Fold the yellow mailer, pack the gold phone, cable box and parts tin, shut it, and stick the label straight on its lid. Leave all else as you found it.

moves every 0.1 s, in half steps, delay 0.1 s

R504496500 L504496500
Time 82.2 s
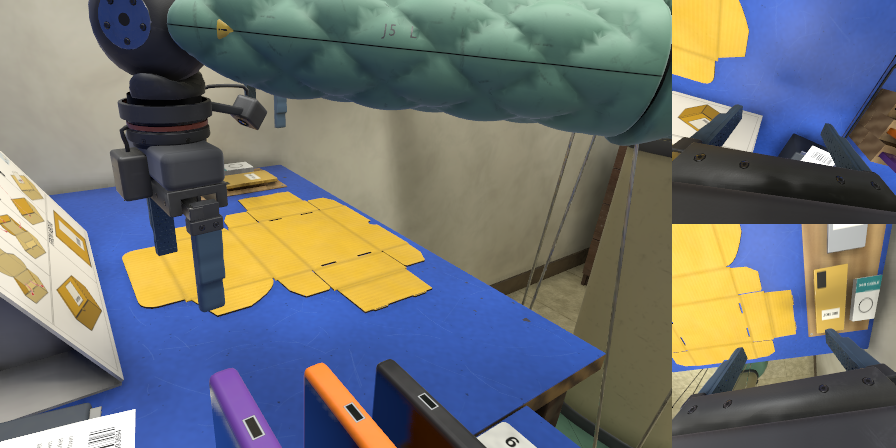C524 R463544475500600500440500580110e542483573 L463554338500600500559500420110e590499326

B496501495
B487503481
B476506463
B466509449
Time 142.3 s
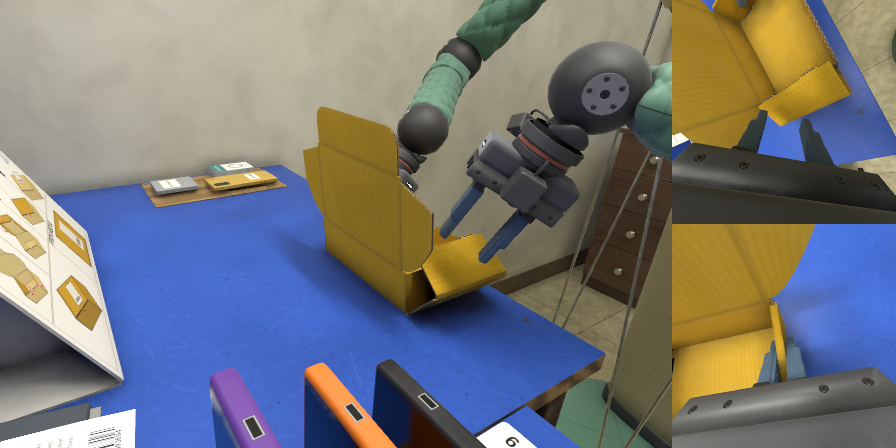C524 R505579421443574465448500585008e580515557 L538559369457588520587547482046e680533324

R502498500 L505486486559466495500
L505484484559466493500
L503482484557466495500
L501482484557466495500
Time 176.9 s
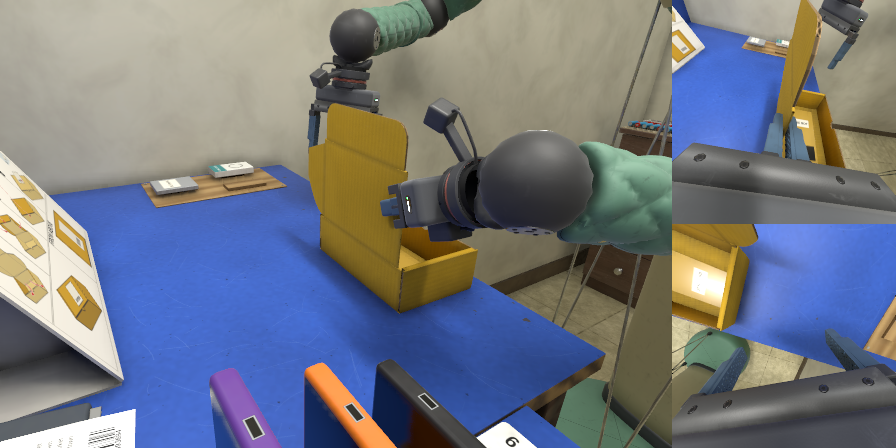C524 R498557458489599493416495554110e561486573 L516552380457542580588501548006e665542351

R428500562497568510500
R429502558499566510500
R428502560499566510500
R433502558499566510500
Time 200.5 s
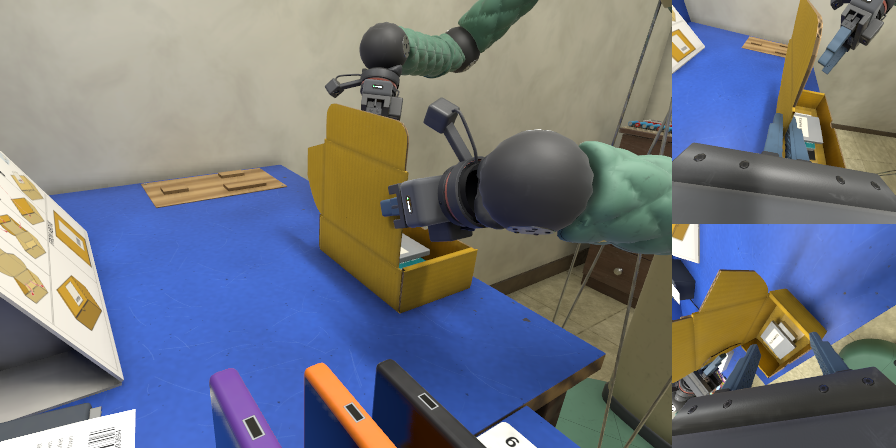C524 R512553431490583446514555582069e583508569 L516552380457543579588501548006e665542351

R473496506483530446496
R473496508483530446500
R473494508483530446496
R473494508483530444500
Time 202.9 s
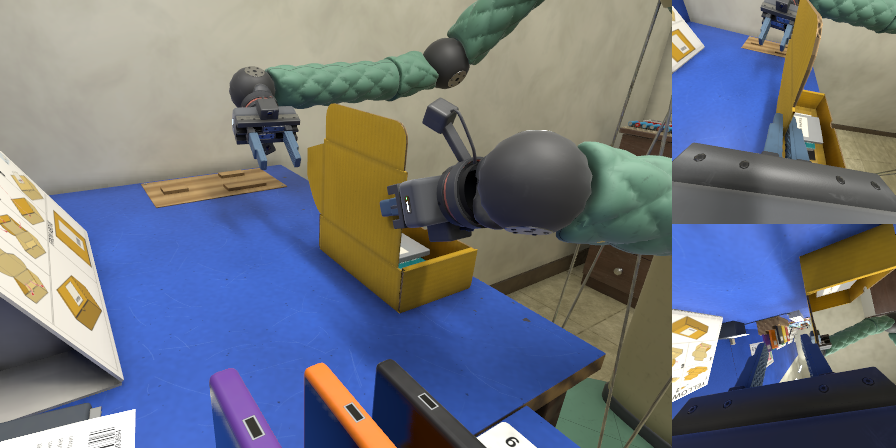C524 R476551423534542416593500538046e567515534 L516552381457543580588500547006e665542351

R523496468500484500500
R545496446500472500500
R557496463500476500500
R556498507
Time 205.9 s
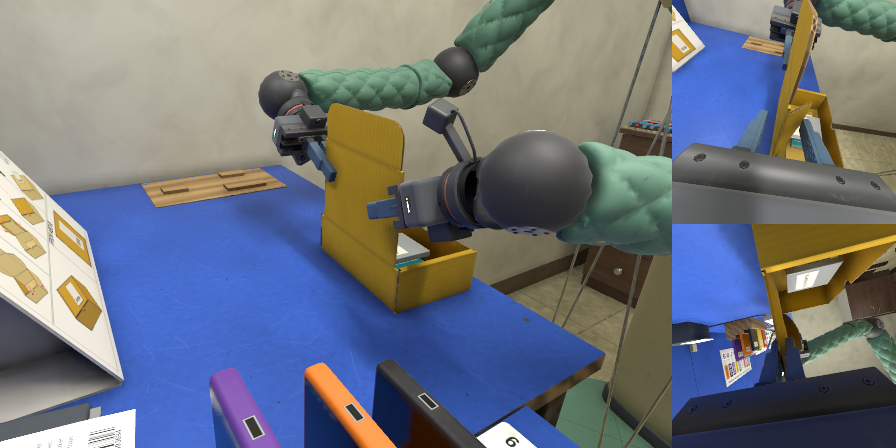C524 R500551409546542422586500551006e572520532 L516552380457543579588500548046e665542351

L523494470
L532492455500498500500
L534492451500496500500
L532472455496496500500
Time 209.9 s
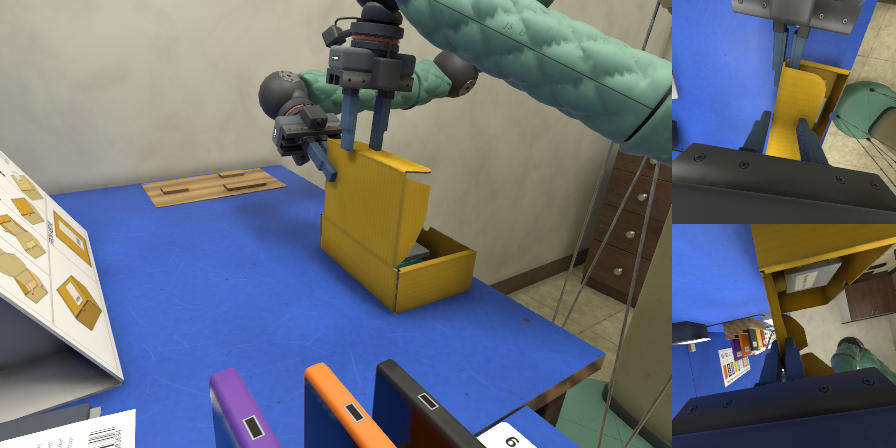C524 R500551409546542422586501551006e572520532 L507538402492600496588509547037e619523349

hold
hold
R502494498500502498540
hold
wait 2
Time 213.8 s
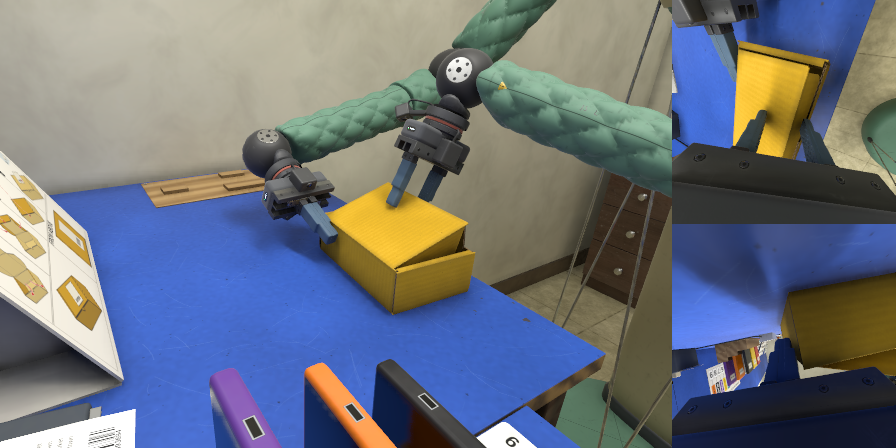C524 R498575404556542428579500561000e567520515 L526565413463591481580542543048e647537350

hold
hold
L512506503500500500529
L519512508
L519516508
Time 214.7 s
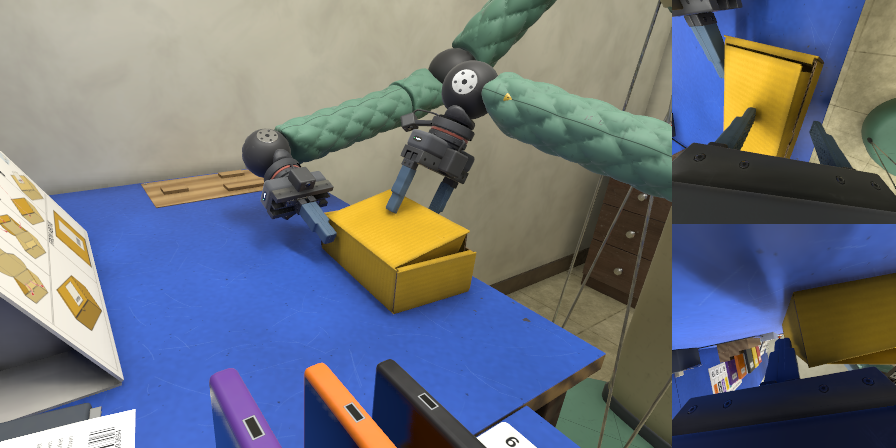C524 R494574406551542425582500557000e568520518 L530571414462591480580543543077e652539352

R462440543500518500500 L504522500
R474420542500510500500 L502514500
R487418535
R498444522 L502500498
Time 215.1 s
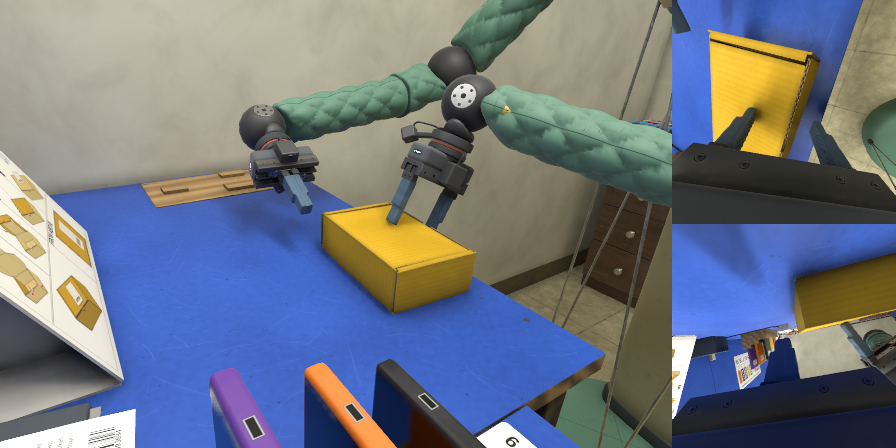C524 R487564414543542420588500547000e569519526 L530575415462591480580543543077e652539351

R501476506 L502492496500502500464
L499452484494510499500
L495412469486520497500e458474458
L488416449474536496500e444458429
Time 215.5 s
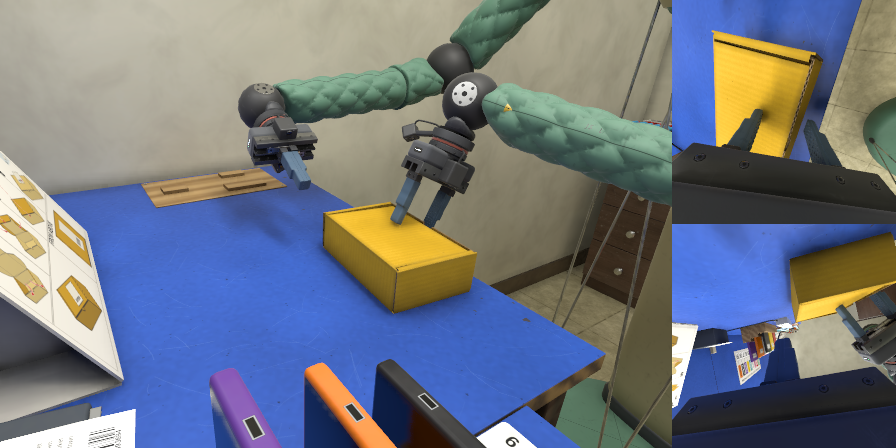C524 R486558417543542420588500547000e568518530 L529568413462590479582544538041e649537347

R504496498502500504500 L484444432464548493500e444448409
R514494497519502516500 L481466422459556492500e448440401
R524490496540506530500 L481472422459556492500e454438406
R530484497549508538500 L481474422461556491500e462434408
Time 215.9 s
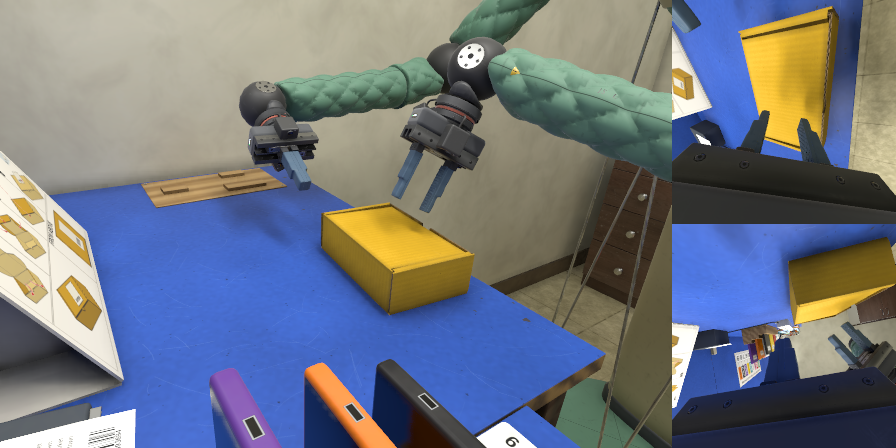C524 R487558416540548422588501547000e568517532 L526559401458586472590544502041e642528332

R530482499549506538500 L482474426461554491500e466432413
R530482501551506539500 L479474424461556493500e470428413
R526482500551506539500 L478476426461556493500e475426416
R528482500551506539500 L479476422459556492500e481422418
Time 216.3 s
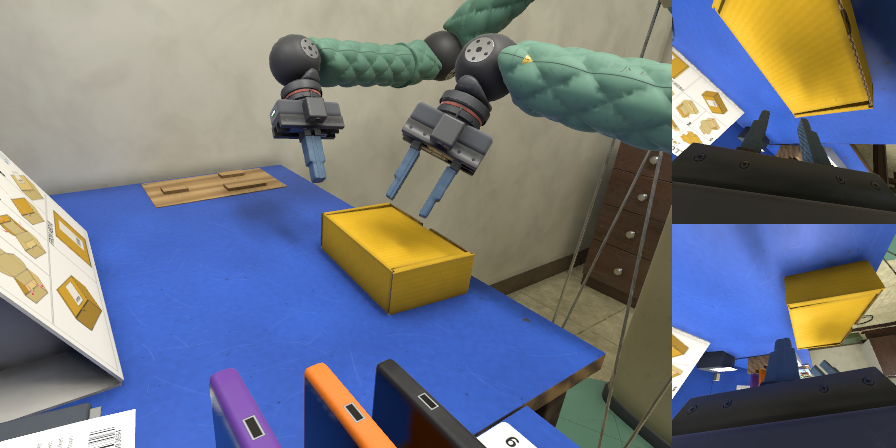C524 R493555416519581444589509544000e565510543 L522554386450580466583533455041e636514313

R526478498551506539500 L479476424459556490500e485422424
R528478500549508538500 L475480423459552488500e482426434
R524476502547508536500 L469480421455548488500e477426444
R516482503530504523500 L459488416447540485500e465432461
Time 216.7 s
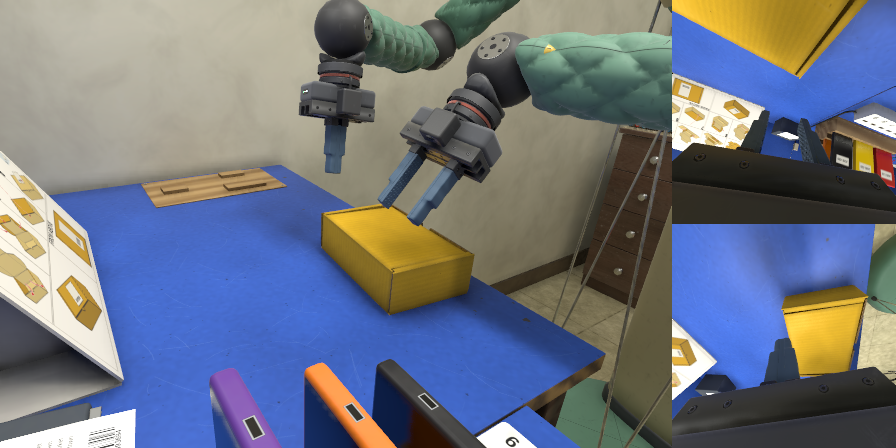C524 R498551416492597476588518545000e559505542 L516550370441573465558508419041e633498296

L451496413443532483500e454440480
R504498502502500500500 L444500411439528481500e447446491
L440500410437524480500e444450499
L440500410437524482500e443454505
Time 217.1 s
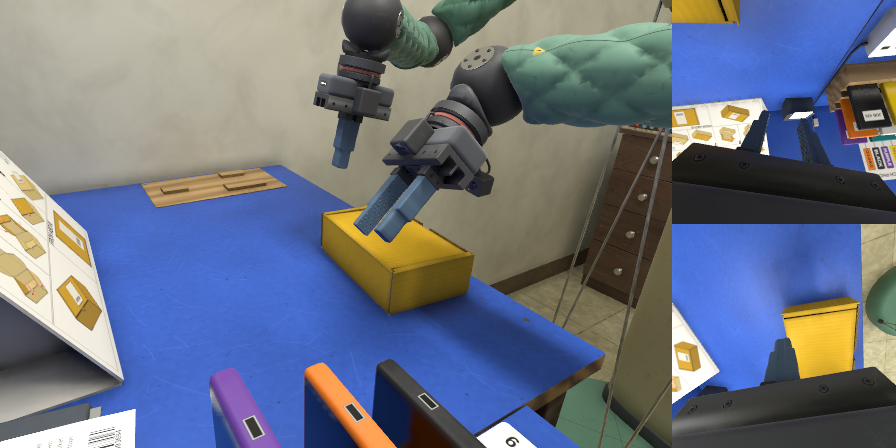C524 R500549416481598490586521546000e556503540 L506549351438563453534467412041e625485289

L441500413439522483500e447458509
L442498409437524482500e449460512
L441498413437524482500e450464516
L441498415437524482500e452468520
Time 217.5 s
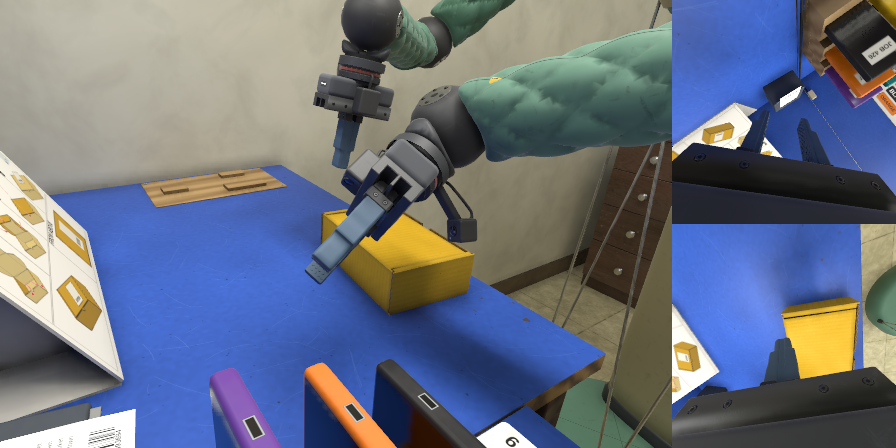C524 R500549416482598490586521546000e556504540 L491550330435543437511424436041e614473289

L437498412437522482500e452472524
L437498414437522482500e454476526
L441498422441522483500e455482528
L464498451463514489500
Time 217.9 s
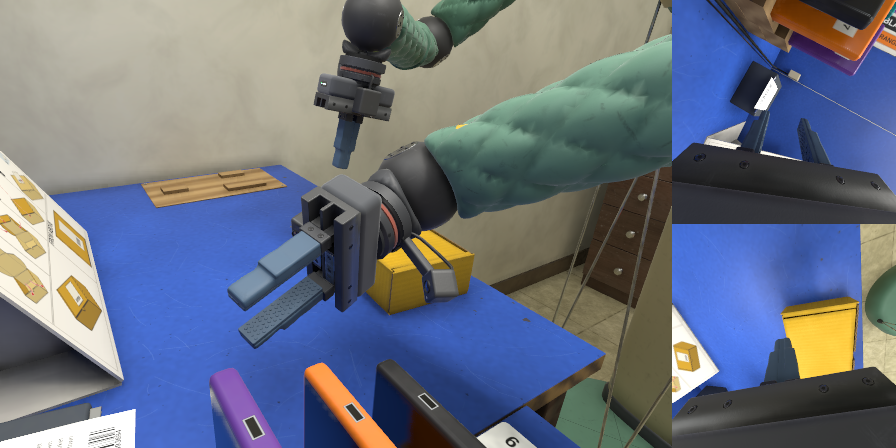C524 R500549416482598490586521546000e556504540 L479550314430524433494404471041e607468292

hold
hold
hold
L502496502500500500500
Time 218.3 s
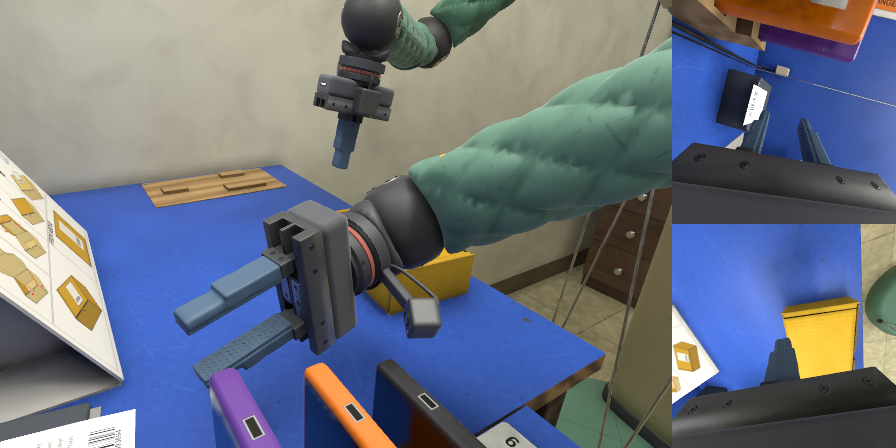C524 R500549416482598490586521546000e556504540 L474550307427517434488401488041e605466293

hold
R500500500
R500500502 L502498500
R502500502
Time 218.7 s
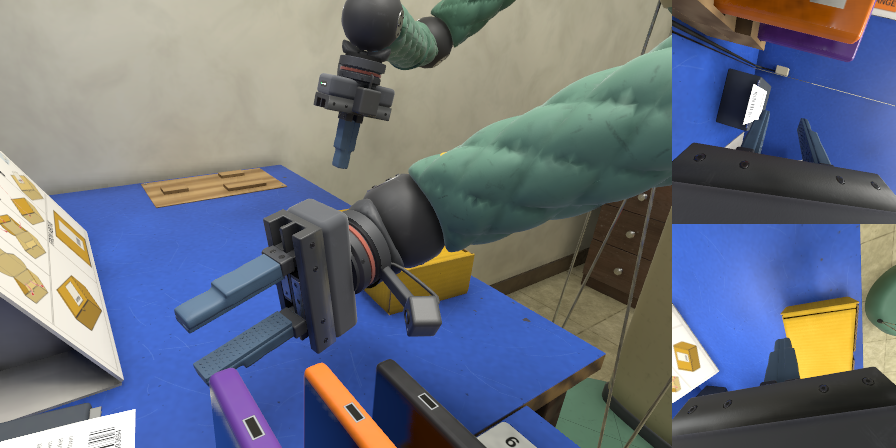C524 R500549416482598490587521546000e556504540 L474550307427517434488401488041e604466293

hold
hold
hold
Le499518512
L502498502e515540511
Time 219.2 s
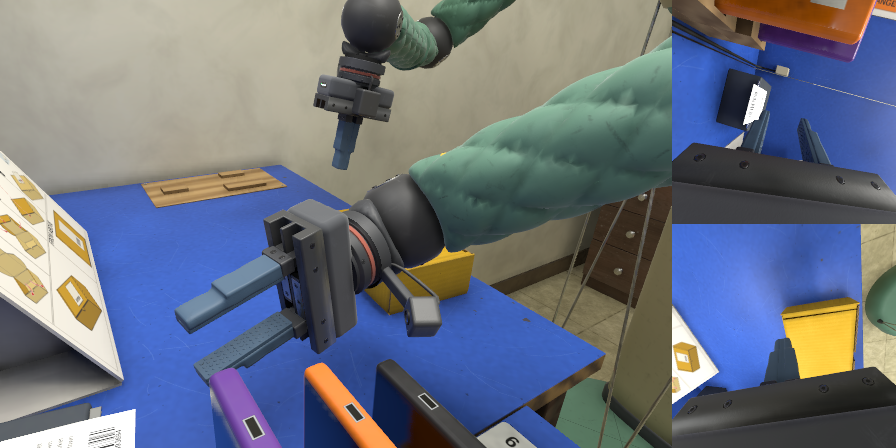C524 R500550417482598490586521546000e557504540 L474550307427517434488401488041e604466293

Le529558513
Le531562515
Le531562517
Le530562521
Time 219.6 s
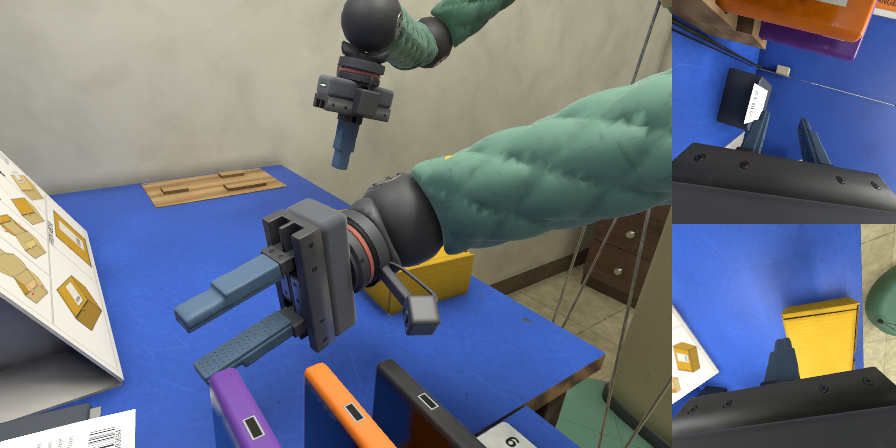C524 R500550417482598490587521546000e557504540 L474550308427517434487402488041e613477293

Le530562525
Le528560527
Le525560530
Le525558532
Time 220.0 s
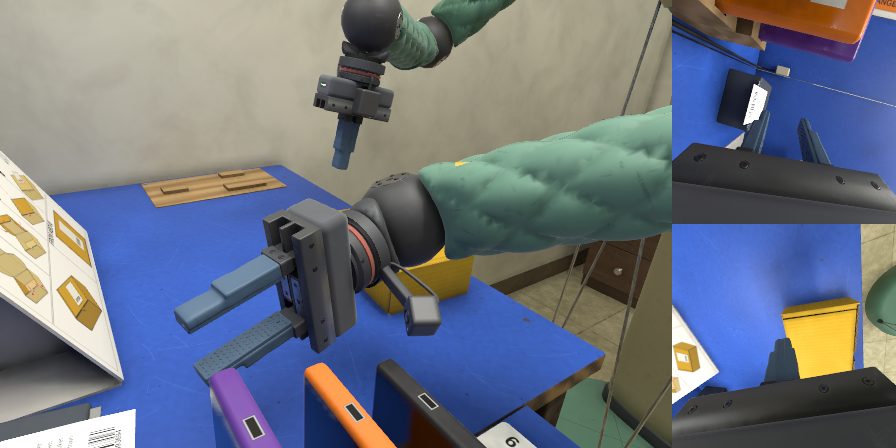C524 R500550417482598490587521546000e557504540 L474550307427518434487402488041e619486295

Le523558536
Le523558540
Le520556542
Le518554546
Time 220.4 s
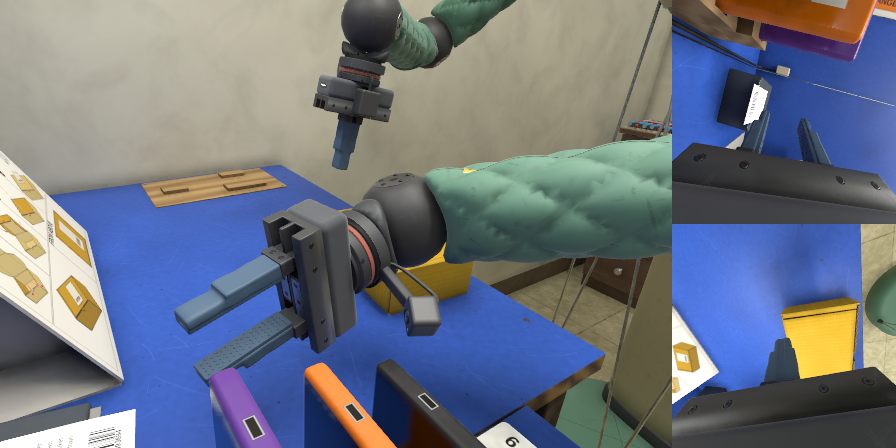C524 R500550417482598490587521546000e557504540 L474550307427518434487402488041e628501302

Le516552548
Le509534537
hold
L502496500
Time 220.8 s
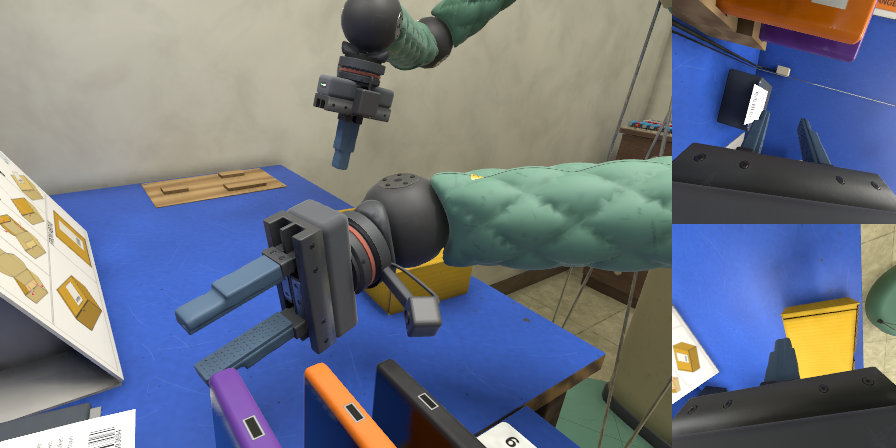C524 R500550417482598490587521546000e556504540 L474550307427517434487402488041e632508307

hold
hold
L496522496500502500497
L489546491
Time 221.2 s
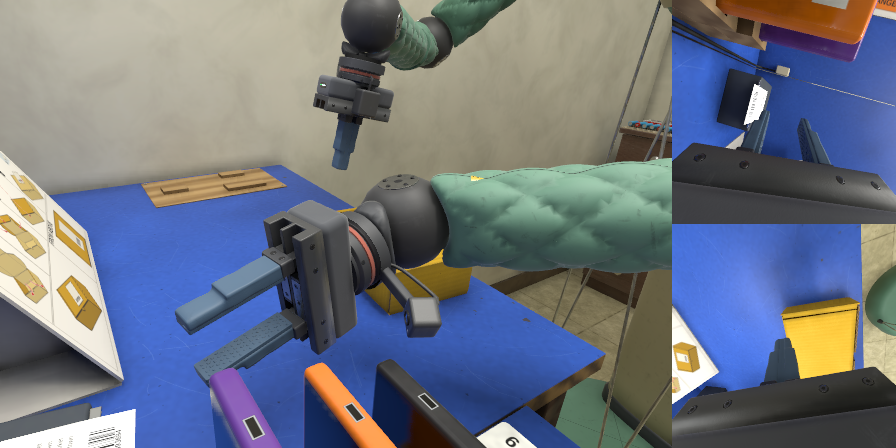C524 R500550417482598490586521546000e557504540 L474551307427517434488401488041e631508308

L485560489
L481556488500500500497
L471550485
L461538483500500500497
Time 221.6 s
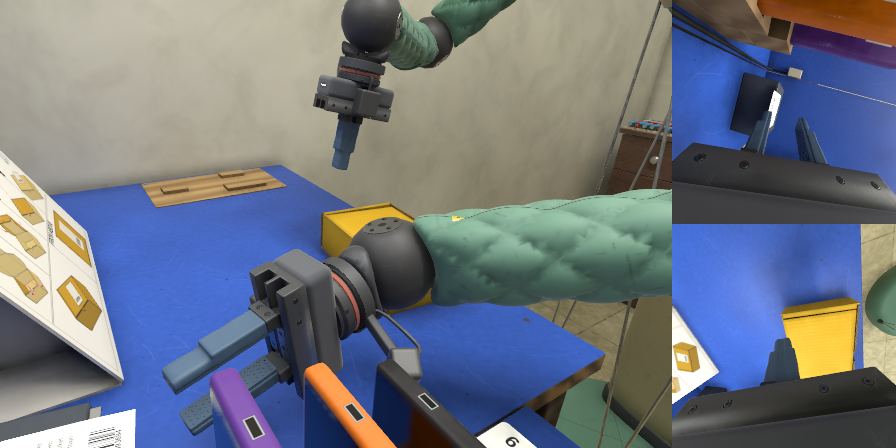C524 R500550417482598490587521546000e557504540 L470562305426517435488401489035e628510313

L457520482
L461504485502500500497
L479494490
L496494498
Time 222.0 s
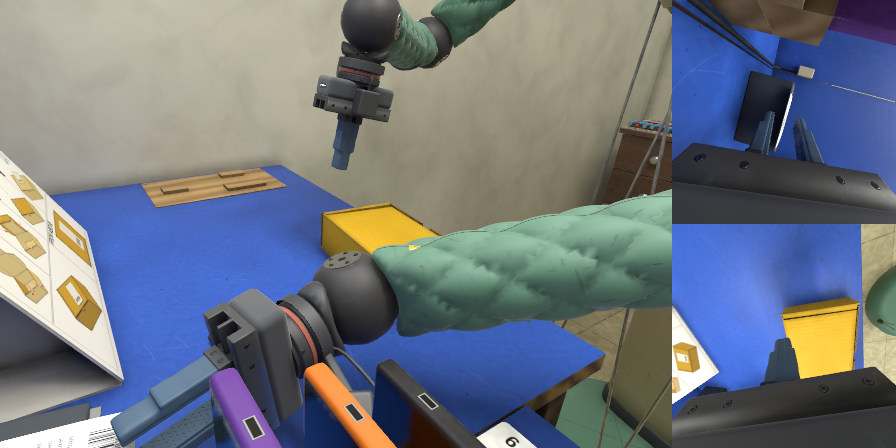C524 R500550417482598490586521546000e556504540 L461568301426517435488401488029e619509320

hold
L502496498500500500497
hold
L502496500500500500497
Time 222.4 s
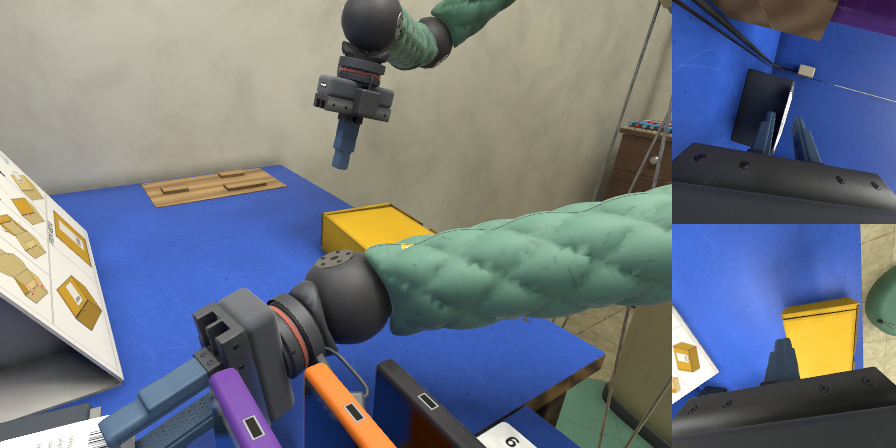C524 R500550417482598490586521546000e557504540 L461567301426517435488401488026e618508320

hold
L502496500500500500497
hold
L504496500500500500497
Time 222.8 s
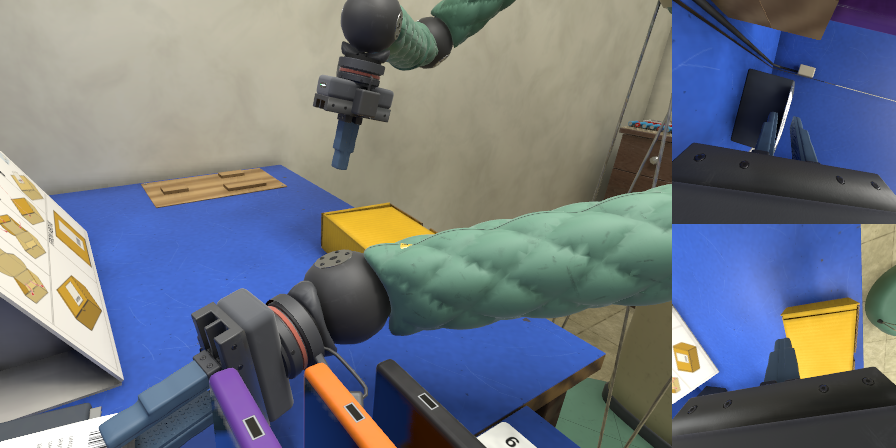C524 R500550417482598490587521546000e557504540 L460567301426517435487402488020e618508320

hold
L504496498500500500497
L502496498
L502496500500500500497
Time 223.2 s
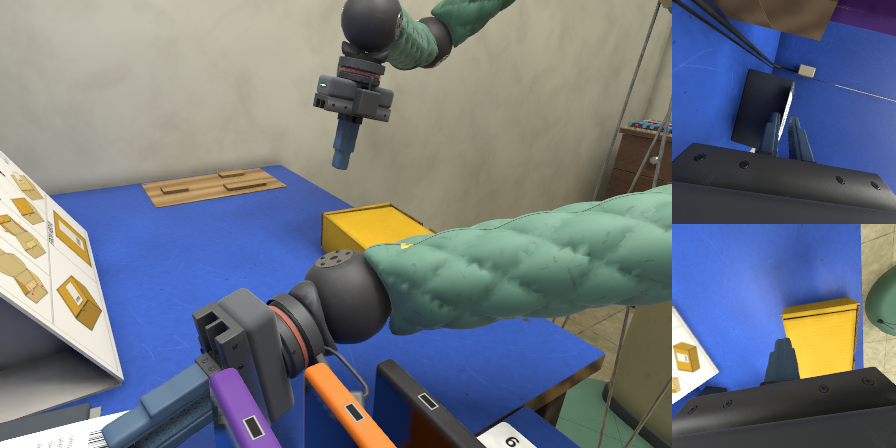C524 R500550417482598490586521546000e557504540 L461567301426517435487402488014e618508320

hold
L502496500500500500497
hold
L502496500500500500497
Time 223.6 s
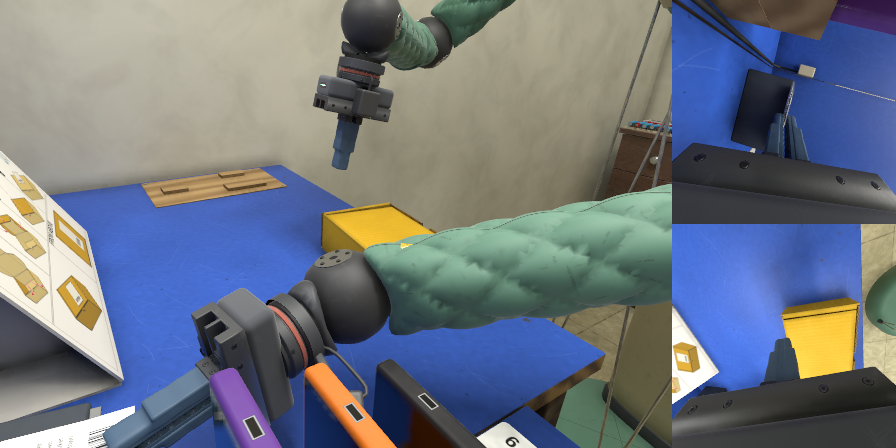C524 R500550417482598490587521546000e557504540 L460567301426518435487402488005e618508320

hold
L504500500
hold
hold
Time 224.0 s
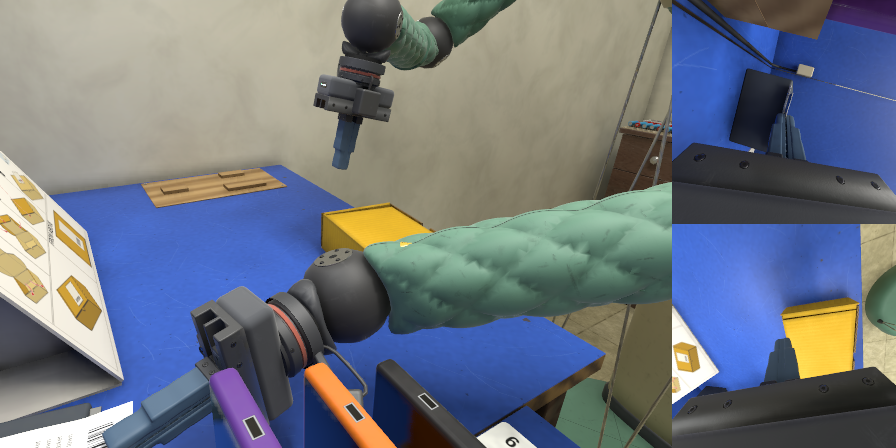C524 R500550417482598490586521546000e557504540 L460567301426517435487401489000e617508320

L525460512e512494481
L546424530e538496455
L560418553e546504462
L561442578500498502500e535516491
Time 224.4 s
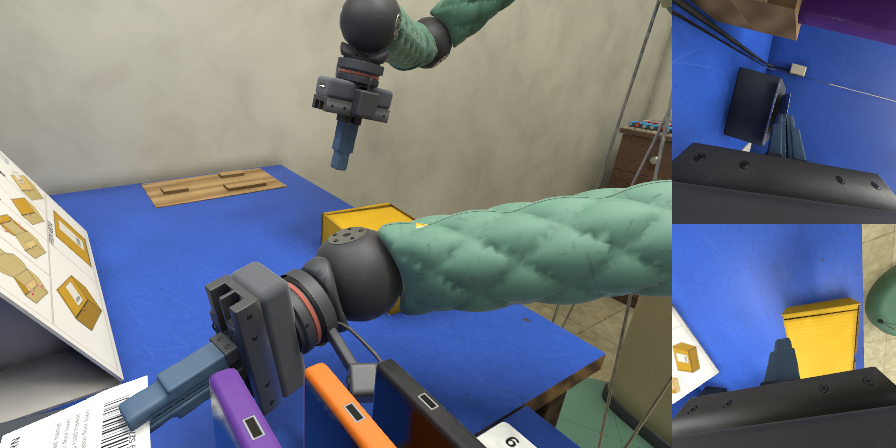C524 R500550417482598490587521546000e557504540 L465560304426518435487402488000e623508314

L562462596500496502500e525524510
L559478602e518528524
L557488605500496500500e515530531
L557492603e511530535
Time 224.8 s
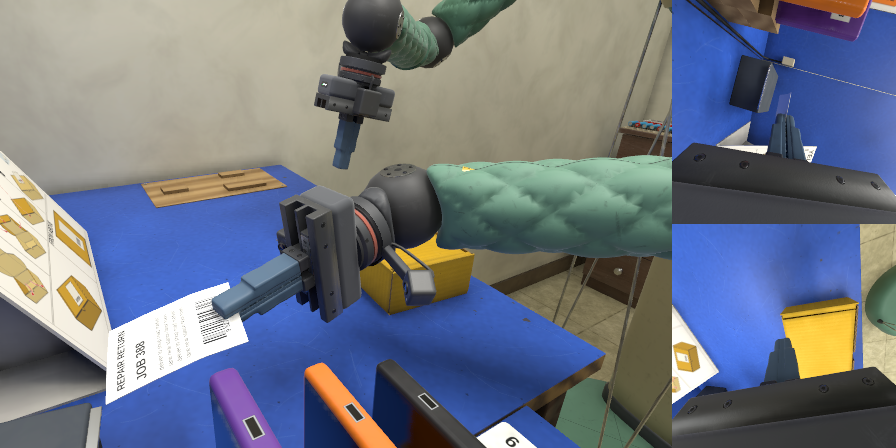C524 R500550417482598490587521546000e557504540 L477551322427518434488402488000e632512312

L559494604498496500500e509532539
L563496608e510534543
L561494608500496502500e506532547
L561498604500496502500e506530549
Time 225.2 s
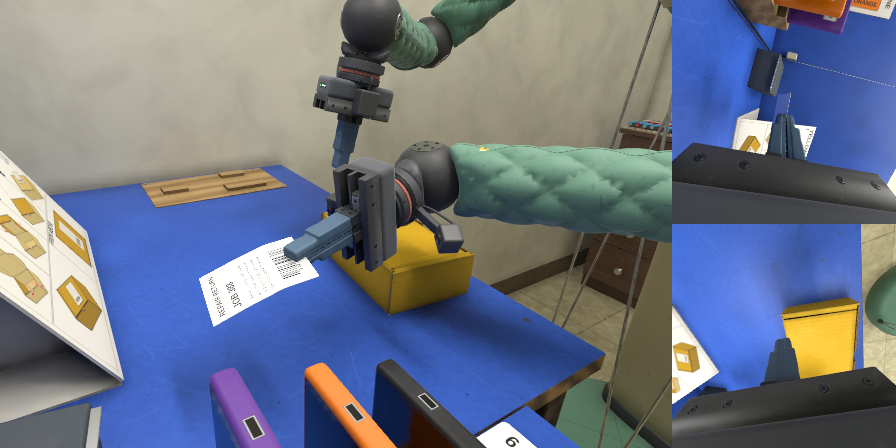C524 R500550417482598490586521546000e556504540 L491550346429518432487402488000e637520320

L559498604500496500500e504530551
L559498604500496500500e503530554
L559498602e503530554
L557498601500496500500e503528556
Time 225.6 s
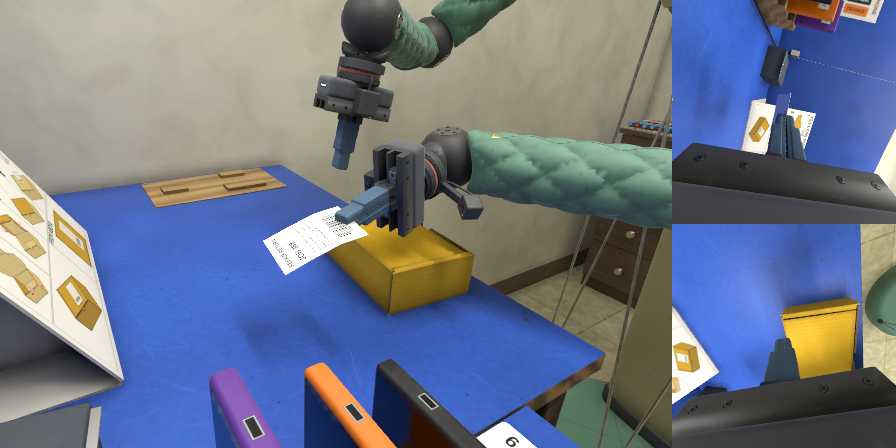C524 R500550417482598490587521546000e557504540 L501550366431518430488402487000e639525328

L559500602e503528560
L559504604500496500500e502528564
L559508602500496502500e504526567
L561510604500496502500e504526571
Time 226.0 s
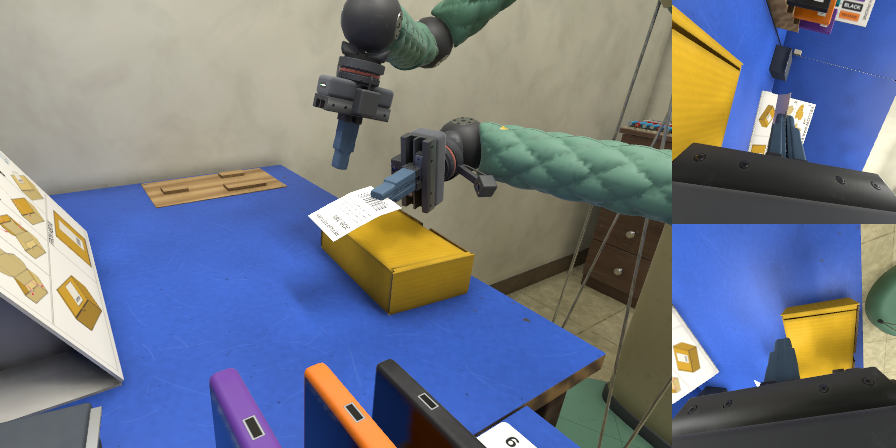C524 R500550417482598490587521546000e556504540 L513551387432518429488402487000e642531339

L561512602e506524573
L554512593500496500500e504520567
L535506559
L514500521
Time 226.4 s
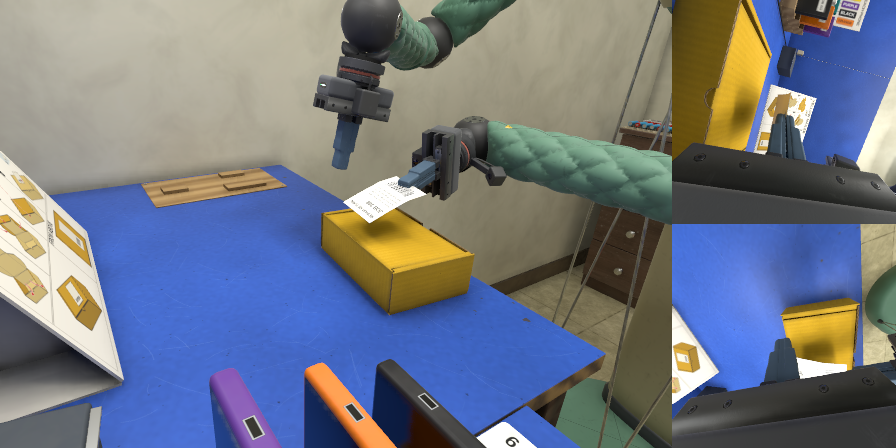C524 R500550417482598490587521546000e556504539 L526554410434517427489402487000e644537355

hold
hold
hold
hold
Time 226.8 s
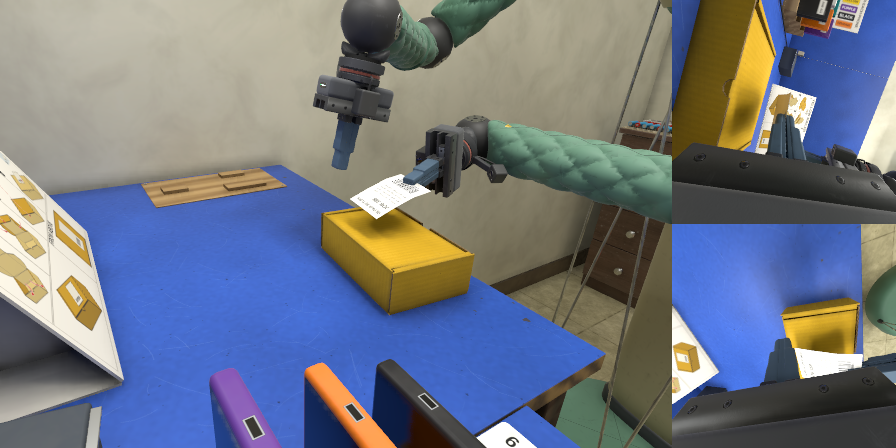C524 R500550417482598490587521546000e556504539 L527554411434517427489402487000e644537355

hold
L504496498
hold
hold
